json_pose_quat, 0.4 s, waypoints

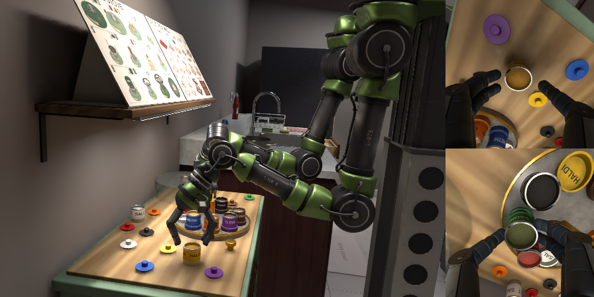R 533 -85 85, 0 1 -100, -65 76 1, 39, tips 0 -28 145, 12 28 146, -12 28 147. L 492 263 79, 0 0 -100, 91 42 0, 55, tips 0 37 145, 12 -35 147, -12 -35 146. Base. Camera 294 1088 477, 15 -97 -18, -99 -16 5
{"right": {"position": [0.533, -0.085, 0.085], "rotation": [0.000, 0.343, -0.939, -0.004], "gripper": 0.039, "thumb": [0.000, -0.028, 0.145], "index": [0.012, 0.028, 0.146], "middle": [-0.012, 0.028, 0.147]}, "left": {"position": [0.492, 0.263, 0.079], "rotation": [0.001, 0.540, 0.842, 0.000], "gripper": 0.055, "thumb": [0.000, 0.037, 0.145], "index": [0.012, -0.035, 0.147], "middle": [-0.012, -0.035, 0.146]}, "base": [0.000, 0.000, 0.000]}

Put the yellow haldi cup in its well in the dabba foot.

{"right": {"position": [0.533, -0.085, 0.068], "gripper": 0.024, "thumb": [0.000, -0.017, 0.142], "index": [0.012, 0.020, 0.144], "middle": [-0.012, 0.019, 0.145]}, "left": {"position": [0.491, 0.263, 0.054], "rotation": [0.002, 0.540, 0.842, 0.000], "gripper": 0.040, "thumb": [0.000, 0.028, 0.145], "index": [0.012, -0.027, 0.147], "middle": [-0.012, -0.028, 0.147]}}
